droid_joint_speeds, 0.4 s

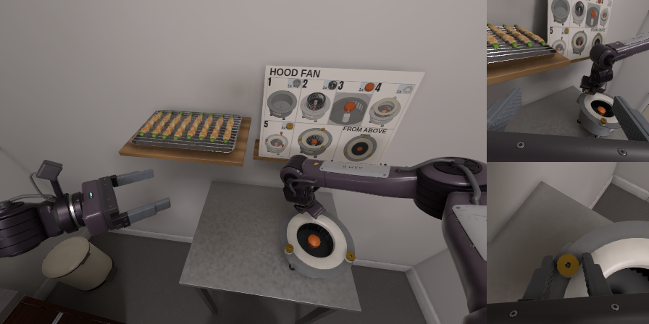R joints 82 30 -109 87 -85 -36 33, 531 -260 157, 29 -49 -82, -85 -52 1, 34. L joints -19 34 45 141 -72 18 -111, 394 196 447, 56 -80 -22, -79 -60 14, 110. Torso joints 920. Base. Head 0 44. Camera 138 2 775, 72 0 -70, 0 -100 0

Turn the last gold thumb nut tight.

[0.40, 0.69, -0.33, 0.61, 0.75, -0.03, -0.70, 0.61, 0.00, 0.00, 0.00, 0.01, 0.00, 0.00, 0.01, 0.00, -0.002, 0.000, 0.000, 0.000, 0.00, 0.00]
